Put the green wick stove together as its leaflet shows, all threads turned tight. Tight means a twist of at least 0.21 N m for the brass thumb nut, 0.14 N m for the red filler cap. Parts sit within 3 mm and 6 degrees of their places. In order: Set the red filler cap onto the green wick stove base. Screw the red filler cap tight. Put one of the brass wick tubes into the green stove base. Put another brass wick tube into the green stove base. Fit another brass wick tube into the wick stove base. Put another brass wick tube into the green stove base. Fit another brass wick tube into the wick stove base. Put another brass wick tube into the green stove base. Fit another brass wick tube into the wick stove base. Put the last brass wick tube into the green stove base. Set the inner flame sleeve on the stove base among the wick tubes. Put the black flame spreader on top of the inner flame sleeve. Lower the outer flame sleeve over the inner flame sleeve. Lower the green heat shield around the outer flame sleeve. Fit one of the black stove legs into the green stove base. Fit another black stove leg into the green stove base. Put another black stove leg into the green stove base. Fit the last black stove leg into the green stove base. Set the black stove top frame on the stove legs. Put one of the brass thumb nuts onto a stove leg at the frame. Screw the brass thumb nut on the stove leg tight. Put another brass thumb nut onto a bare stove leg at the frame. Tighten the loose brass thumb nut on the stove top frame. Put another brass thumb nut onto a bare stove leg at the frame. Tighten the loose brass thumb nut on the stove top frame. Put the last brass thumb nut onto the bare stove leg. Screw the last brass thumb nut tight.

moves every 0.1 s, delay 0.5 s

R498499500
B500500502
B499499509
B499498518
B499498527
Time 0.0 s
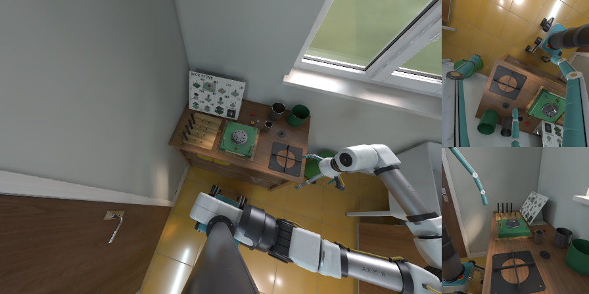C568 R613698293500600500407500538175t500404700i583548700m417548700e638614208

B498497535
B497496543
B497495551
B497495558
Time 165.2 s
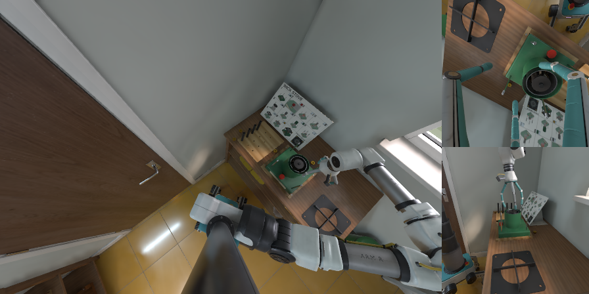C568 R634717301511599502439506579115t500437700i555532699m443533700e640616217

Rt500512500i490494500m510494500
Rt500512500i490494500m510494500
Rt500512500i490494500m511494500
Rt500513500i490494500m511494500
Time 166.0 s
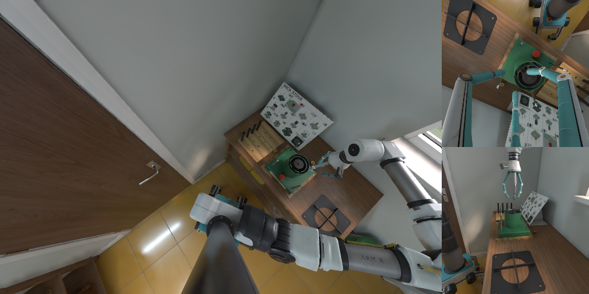C568 R632708303500600500439500579056t500468700i530517700m468519700e640614217

Rt500501500i499499500m502498500
hold
hold
Rt500499500
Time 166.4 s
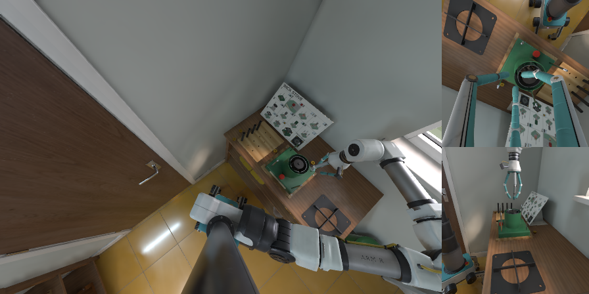C568 R632708303500600500439500579032t500479700i519512700m479512700e640614217

hold
R499498499
R500498497501501500500
R503498495501502500500
R505498493501503500500
R507498491501504500500
R509498490501505501500e501511484
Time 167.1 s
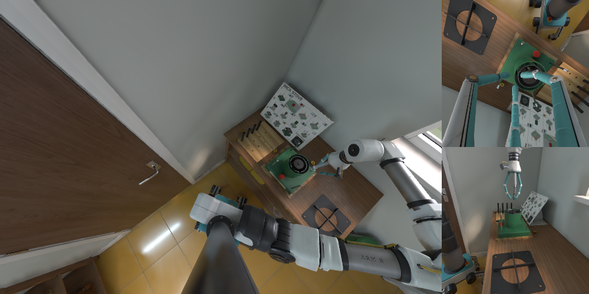C568 R632708303500600500439500579029t500479700i518510699m482510700e640614217

R510499488501506501500e501512482
R511500486501507501500e501514480
R511501485502507502500e501518478
R510503485502508502500
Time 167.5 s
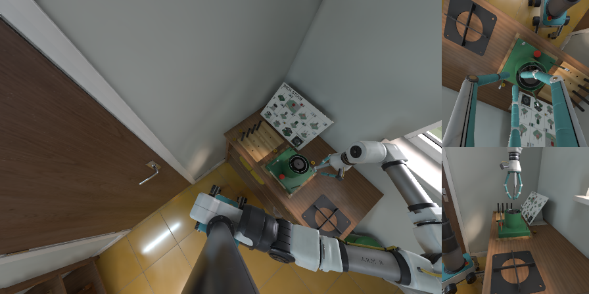C568 R633708302500600501440499580029t500479700i518510699m482510700e640616215

R509504485502508503500
R507506486502508503500
R505508488502507504500
R502510490502507505500
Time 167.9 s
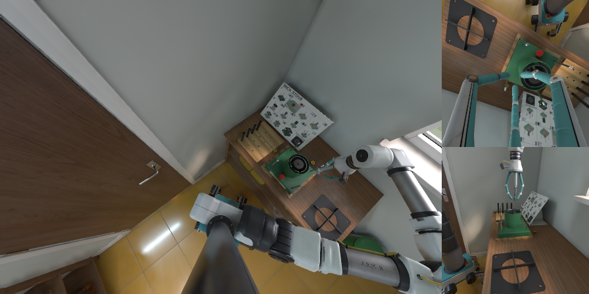C568 R637708298499600502446497584029t500479700i518510699m482510700e640619210

R499511493502506505500e502531487
R496513496502505506500e503536491
R492514500502504506500e504539495
R489515505502503506500e504538498
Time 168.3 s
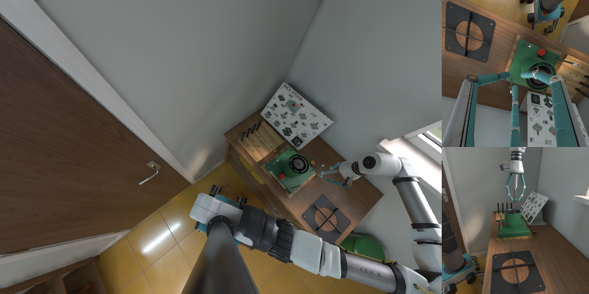C568 R640710294495600505454493588029t500479700i518510699m482510700e641626203

R486514509501502506500e506538504
R483514514501501506500
R480512518501499506500
R478511521501498505500e506530518
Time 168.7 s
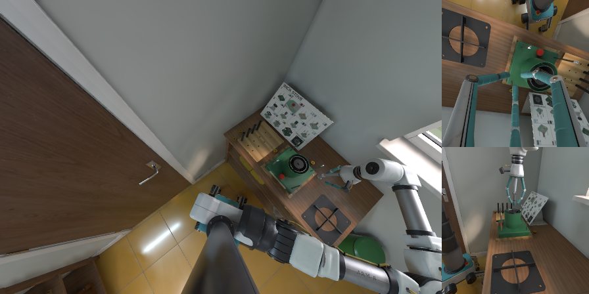C568 R640714292489599508460489591029t500479700i518510699m482510700e641635198

R476509523501496504500e506526522
R475506526500495503500e506521525
R474503528500494502500e506519529
R474500529500493501500e506513533
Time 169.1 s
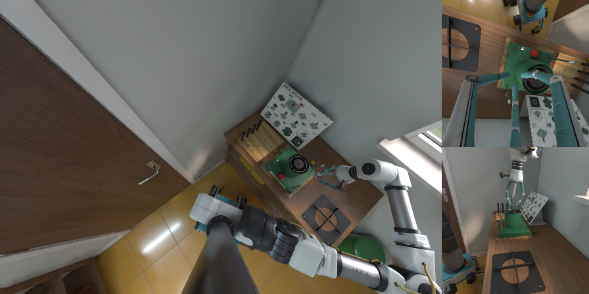C568 R635719296482598510463484592029t500479700i518510699m482510700e643651200

R474498529500493499500e505510535
R475495529499492498500e505505536
R476493528499492497500e504501538
R478491527499492496500e503498538
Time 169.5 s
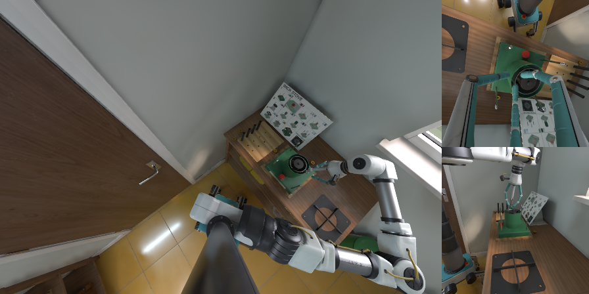C568 R627722304477597509460482590029t500479700i518510699m482510700e645660209

R480489525499493495500e502495536
R482488523499493494500e502489533
R484487521499493493500e501487531
R486486519499493492500e500485530
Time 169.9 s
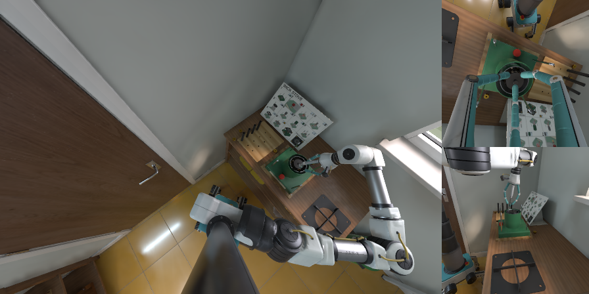C568 R619722313478597506452483586029t500479700i518510699m482510700e647663221

R488486517499494492500e499484528
R490486515499495492500e499485523
R492486513499496493500e498485522
R494487511499496493500e498485519
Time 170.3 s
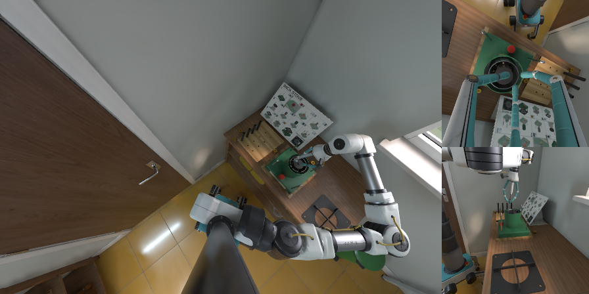C568 R614719319482598504445487583029t500479700i518510699m482510700e647661230

R495488509499497494500e498486515
R497490507499498495500
R497491505499498496500e499489508
R497493504500498496500
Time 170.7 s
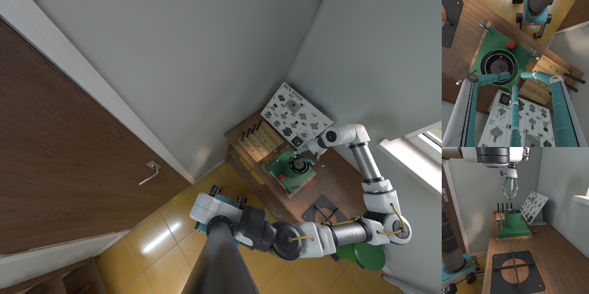C568 R612715325492600501438494579029t500479700i518510699m482510700e647655241

R498495502500499497500
R498496501
hold
hold
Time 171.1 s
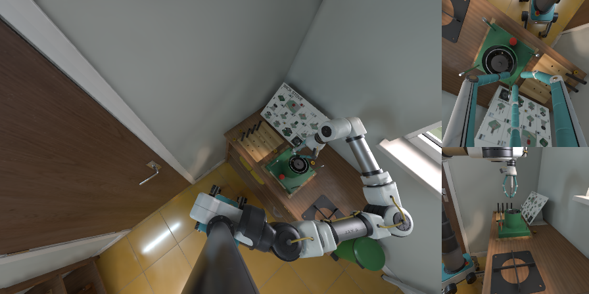C568 R611712328497600500436498577029t500479700i518510699m482510700e646653246

hold
R494492505
R489487512
R478485526
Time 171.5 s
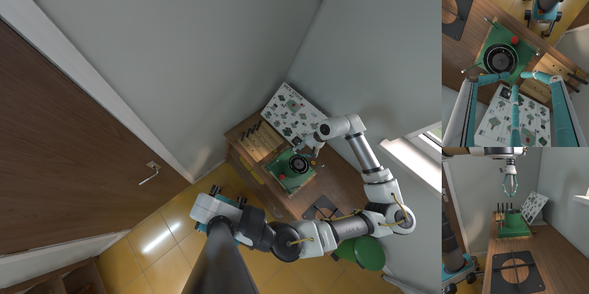C568 R611710328500600500435500576029t500479700i518510699m482510700e646649248

R469489538
R461494549
R457498554
R455501556
R454504556e470498559
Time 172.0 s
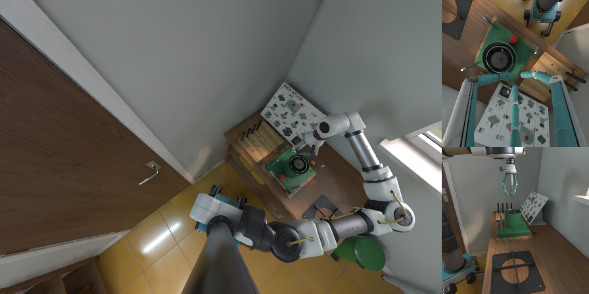C568 R609707332500600500435500576029t500479700i518510699m482510700e645648252

R455506556e467498556
R455509556
R456513556
R456517555
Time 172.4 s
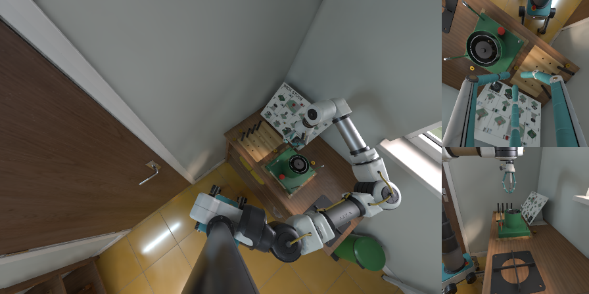C568 R596707348500600499435500576029t500479700i518510699m482510700e638648271

R458522553
R459528550
R463536546
R467544541
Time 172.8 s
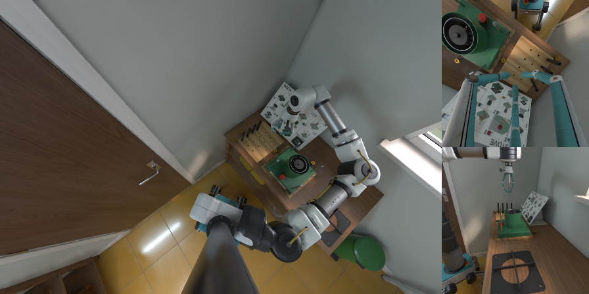C568 R583710366500600499435501576029t500479700i518510699m482510700e626647289

R473551533
R480554523
R488547513
R493536506
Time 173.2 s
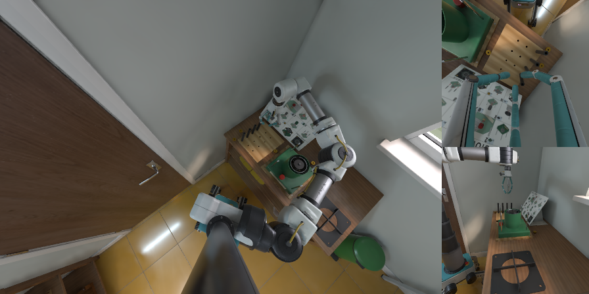C568 R571717380500600499435501576029t500479700i518510699m482510700e615650301

R497521502
R498510500
hold
hold
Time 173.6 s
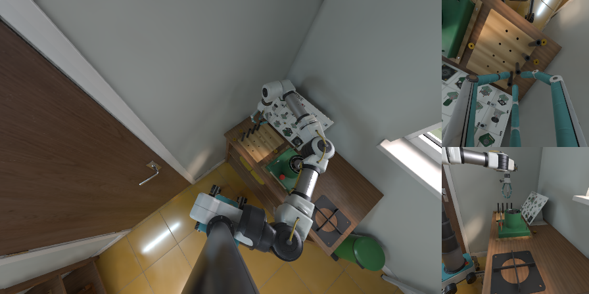C568 R563735391500600499435501576029t500479700i518510699m482510700e601659310

hold
R498506499
R498514499
R498521498
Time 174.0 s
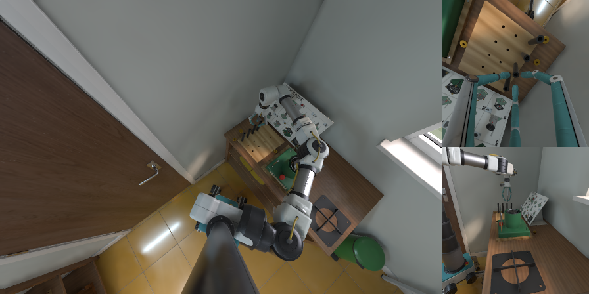C568 R563740391500600500435500576029t500479700i518510699m482510700e600662310

R498524498
R498523498
R498519499
R499512499
R499506499
